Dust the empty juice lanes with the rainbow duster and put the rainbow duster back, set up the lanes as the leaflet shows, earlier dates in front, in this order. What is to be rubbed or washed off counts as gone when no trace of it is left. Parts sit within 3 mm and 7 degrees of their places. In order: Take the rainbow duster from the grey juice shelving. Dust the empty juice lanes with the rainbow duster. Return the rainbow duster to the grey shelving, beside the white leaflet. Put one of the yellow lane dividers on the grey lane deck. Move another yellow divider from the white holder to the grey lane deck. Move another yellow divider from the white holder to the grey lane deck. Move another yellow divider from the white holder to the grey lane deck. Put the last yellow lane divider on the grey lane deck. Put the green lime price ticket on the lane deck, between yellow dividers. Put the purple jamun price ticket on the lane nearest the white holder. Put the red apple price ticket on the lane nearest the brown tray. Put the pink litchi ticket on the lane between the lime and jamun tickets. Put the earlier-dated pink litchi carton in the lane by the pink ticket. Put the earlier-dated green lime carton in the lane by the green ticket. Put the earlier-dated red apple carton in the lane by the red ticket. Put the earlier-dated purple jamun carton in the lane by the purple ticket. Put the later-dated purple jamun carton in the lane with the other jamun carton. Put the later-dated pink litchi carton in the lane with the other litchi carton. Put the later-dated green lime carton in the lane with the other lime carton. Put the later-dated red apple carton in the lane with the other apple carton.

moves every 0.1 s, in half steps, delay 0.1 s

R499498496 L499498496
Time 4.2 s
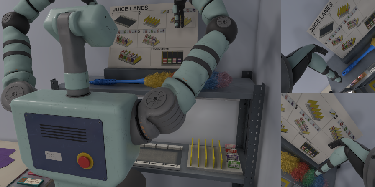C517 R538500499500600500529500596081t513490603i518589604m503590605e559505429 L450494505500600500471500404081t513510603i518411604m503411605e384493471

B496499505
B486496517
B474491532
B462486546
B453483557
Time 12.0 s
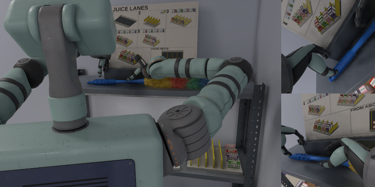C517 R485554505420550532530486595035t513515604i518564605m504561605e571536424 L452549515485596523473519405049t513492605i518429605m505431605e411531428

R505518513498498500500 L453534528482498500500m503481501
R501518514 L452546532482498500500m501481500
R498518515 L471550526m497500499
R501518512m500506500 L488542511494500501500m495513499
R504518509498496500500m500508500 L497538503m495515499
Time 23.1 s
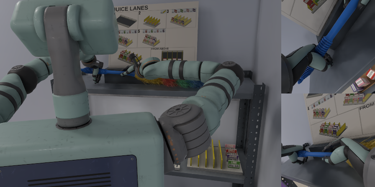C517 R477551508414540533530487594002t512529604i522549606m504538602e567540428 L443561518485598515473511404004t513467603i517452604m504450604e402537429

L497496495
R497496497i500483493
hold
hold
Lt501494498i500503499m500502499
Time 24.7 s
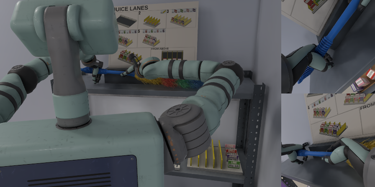C517 R477551508415541533530487595001t514530604i514548605m504538602e567539428 L443561518485598515473510404005t513468603i517452604m504450605e402536429

Lt501490496i500506498
Lt501499501i500501500m500499501
Lt500507503i500496502m500496502
Rt505518493
Lt500504501i500498501
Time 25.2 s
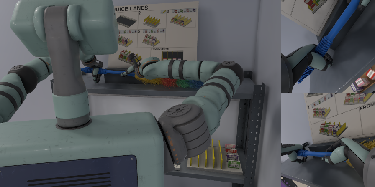C517 R477551508415541533530487594001t514530604i515548605m504538602e567539428 L443561518485598515473510404000t513466603i518453604m504452604e402536429

Lt501493497i500504498m500501499
Lt502485494i499510496m500505498
Lt502485494
hold
Lt501498500i500502500m500499501
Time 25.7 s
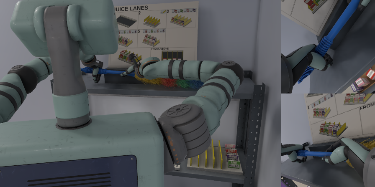C517 R477551508415541533530487594001t513530604i515548606m504538602e567539428 L443561518485598515473510404000t512462601i517455603m504455603e402536429

Lt500506502i501497501m500496501
Li501497501m500496501
hold
Lt501493498i500504498m500502499
Rt504518493i502482492m500499499 Lt502485494i499510496m500505498
Lt502484494
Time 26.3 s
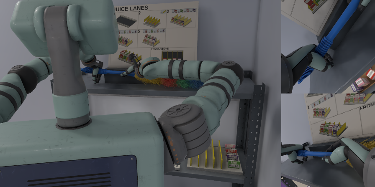C517 R477551508415541533530487594001t513530604i515548606m504538602e567539428 L443561518485598515473510404003t512467603i518453604m504451604e402536429

Lt502488495
Lt502498500i500502500m500499501
Lt501506502i501496501m500496502
Lt501506502
hold
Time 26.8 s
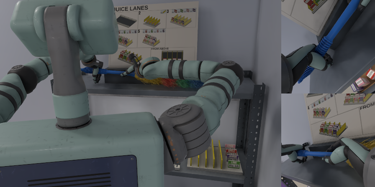C517 R477551508415541533530487594001t513530604i514548605m504538602e567539428 L443561518485598515473510404000t512465602i517454604m503453604e402536429

Lt501494498i500504499m500502500
Lt502486494i499509496m500505498
Lt502484494i499511496
hold
Lt501497499i500502499m500499500
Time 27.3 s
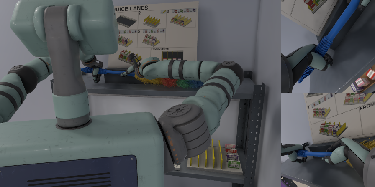C517 R477551508415541533530487594001t513530604i514548605m504538602e567539428 L443561518485598515473510404000t513462601i517455603m503455603e402536429

Lt500506502i501497501m500496502
Lt500506502i501496501
Rt503517493 Li501497501
Lt501494498i500503499m500501499
Lt502486494i499509497m500505498
Lt502484494i499510496
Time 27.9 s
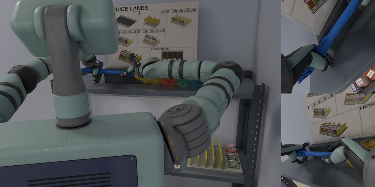C517 R477551508415541533530487594001t512530604i514548605m504538602e567539428 L443561518485598515473510404003t512467603i518452604m503452605e402536429

Lt502488495
Lt501498499i500502499m500499500
Lt501507502i500497501m500496501
hold
Rt502513496i503485494m499500500
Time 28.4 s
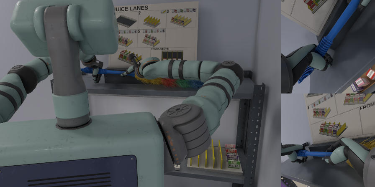C517 R477551508415541533530487594001t512530604i514548605m504538602e567539428 L443561518485598515473511404000t512465602i518454604m503453604e402536429

Rt501505499i501495499m499500500 Lt501495499i500503499m500501500
Rt500499500i499500500m500501500 Lt501486495i500508497m500504499
Rt500499500i498501500 Lt502483494i499510496m500505498
Rt501498499i499501499m501502500 Lt502487495
Rt501498500i499502499m500503500 Lt501496499i499503499m501500500
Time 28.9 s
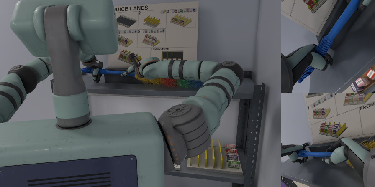C517 R477551508415541533530487594005t511528604i514551606m504539602e567539428 L443561518485598515473510404000t512461601i518455604m503455603e402536429

Rt501495500i499505499m500509501 Lt500505502i500498501m500497502
Rt501491500i501509499m500514501 Lt500506502i501497501
Rt501494500i502507500m500519502
Rt500498500i503503500m500516501 Lt501499500i500501500
Rm500507501 Lt502490496i499507497m500503498
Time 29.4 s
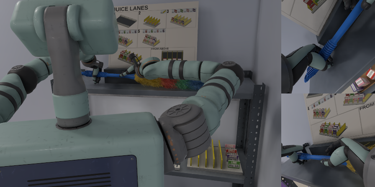C517 R477551508414540533530487594024t513520604i515559605m504555604e567539428 L443561518485598515473510404002t512467603i518452605m503453605e402537429

Ri502499500m500502501 Lt502483493i499512495m500505497
Lt501490496i499507497m500503498
Rm500500501 Lt500498500i500503500m500499501
Rm500500501 Li500503499
Lt501499500
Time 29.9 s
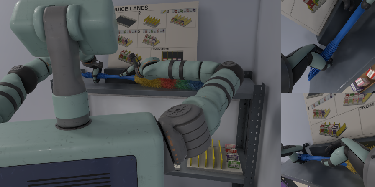C517 R477551508415540533530487594024t512521604i517558605m504558605e567540428 L443561518485598515474510404000t512464602i518454604m503455603e402537429

R498506499500500498500 Lt501497499
R498514500499500494500 Lt501496499
R499516502499500494500 Lt500496499
R499514502499500496500
R499508502m499502500
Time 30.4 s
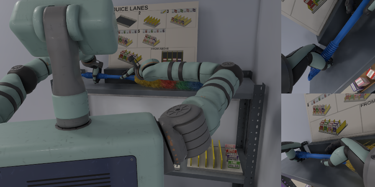C517 R477554508416543533530486594023t512521604i517558605m504557606e566540428 L443561518485598515474511404000t513465603i518455604m503454604e402537429

hold
R500500500
Rt500502500i500498500m500498500
Rt500504500i500496500m500495500
Rt500504500m500495500
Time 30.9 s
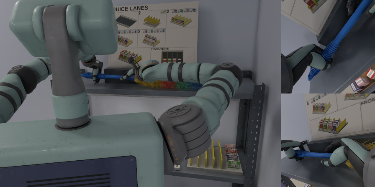C517 R477555508416544533530486594021t512522604i517557605m503555605e566541429 L443561518485598515474511404000t513465603i518454604m503454604e403537429

Rt500504500i500496500m500495500
Rt500504500i500496500m500495500
Rt500499500i500496500m500495500
Ri500496500m500495500
R497496497i500501500m500495500 Lt500494498i499504499m500501499
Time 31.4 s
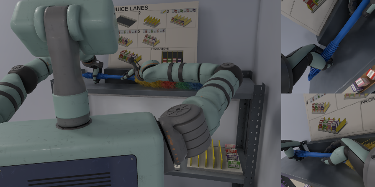C517 R477555509416544533530486594012t512525605i517552605m503547605e567541429 L443561518485598515474510404000t513465603i518454604m503454604e402536429

Rt501504499i500499499m500499499 Lt500496499i499503500
Rt501512497i500494498m500498498
R497496497t501513497i500493498m500498498 Lt501497499i500503499
R499488494500500502500t501510498 L499496494502500500500t500499499i500502499
R498478492501500506500t501511497i500493498m500496498 Lt500500499i500500499m500499500
